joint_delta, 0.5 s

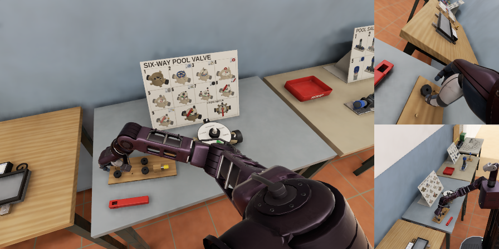R joints 36 26 -47 90 49 -63 -11, 515 -34 875, 0 0 -100, 62 79 0, 23, tips 13 14 104, 13 64 105, 5 37 62, -8 34 55, -18 33 50. Torso joints 742. Base. Camera 114 -50 1461, 53 -40 -75, -61 -79 0

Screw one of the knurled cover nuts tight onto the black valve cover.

R481486491450494547468477t500508500i500491500m500500500r500500499l501500499 B500500500
